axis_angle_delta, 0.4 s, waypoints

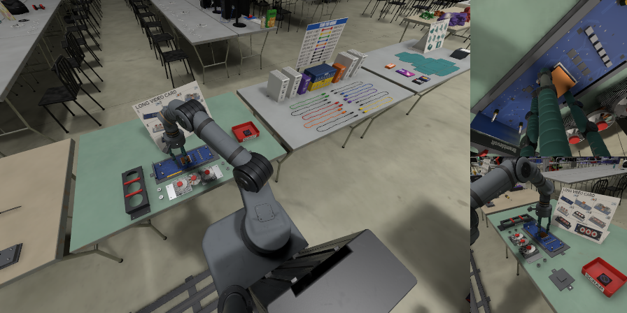R 633 165 33, -8 7 -99, 0 -100 -7, 58. Base. Camera 6 135 799, 53 -28 -81, -46 -89 0

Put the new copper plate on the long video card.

position: -0.1 0.0 -0.5; rotation: -0.69 -0.72 0.00 5.4; gripper: 4.8
base: 0.0 -0.1 0.0
